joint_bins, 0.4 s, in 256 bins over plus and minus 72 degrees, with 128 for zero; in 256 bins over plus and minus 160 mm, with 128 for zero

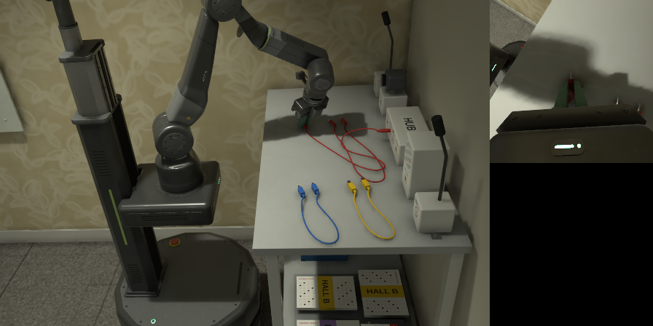R joints -18 34 87 25 69 -120, 466 164 15, -25 34 -91, 80 60 0, 11. Torso joints 309. Base. Camera 451 -1299 843, -11 83 -55, 99 7 -9

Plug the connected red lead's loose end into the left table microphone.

128 127 127 128 129 130 0 128 128 128 128
